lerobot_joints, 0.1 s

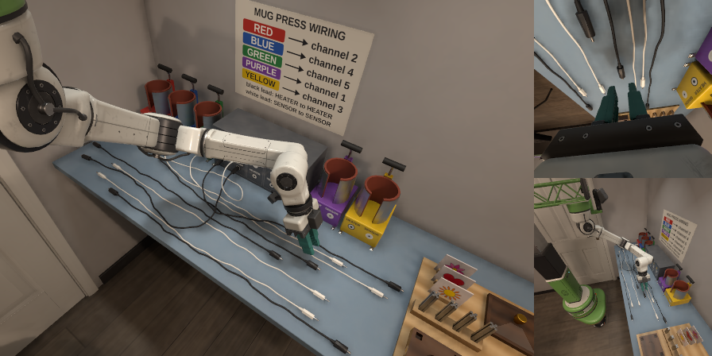R joints -24 50 91 94 -58 -69 20, 687 -336 84, 1 -42 -91, 100 2 0, 22. Torso joints 528. Base. Camera 228 -443 736, 63 36 -69, 55 -83 8
{"j1.pos": -23.7, "j2.pos": 50.0, "j3.pos": 90.7, "j4.pos": 94.3, "j5.pos": -58.3, "j6.pos": -68.7, "j7.pos": 20.5, "grip.pos": 23, "t1.pos": 527.6, "forward.pos": 0.0, "left.pos": 0.0, "turn_left.pos": 0.0}

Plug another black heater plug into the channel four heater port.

{"j1.pos": -23.1, "j2.pos": 49.4, "j3.pos": 90.8, "j4.pos": 93.0, "j5.pos": -57.8, "j6.pos": -67.8, "j7.pos": 20.9, "grip.pos": 23, "t1.pos": 527.6, "forward.pos": 0.0, "left.pos": 0.0, "turn_left.pos": 0.0}
